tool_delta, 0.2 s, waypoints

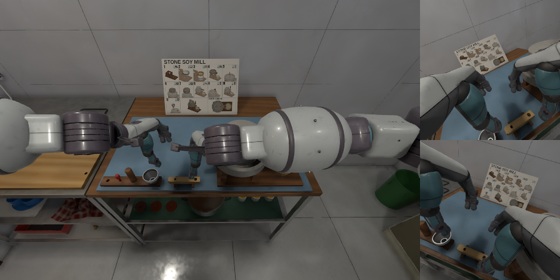R -59 488 370, -30 95 -1, -1 1 100, 80, tips 22 3 153, 30 104 154, 6 103 154. L -165 448 391, 25 97 8, -14 12 -98, 78, tips 22 -5 154, 30 -105 155, 6 -103 154. Base. Head 0 46. Camera 634, 0 72 70, 100 0 0

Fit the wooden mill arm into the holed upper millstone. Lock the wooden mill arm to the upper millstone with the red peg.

R513492567500495502473t500518500i500489500m500489500 L401529504498493513469t500484500i500516500m500515500 B500500500 E496498
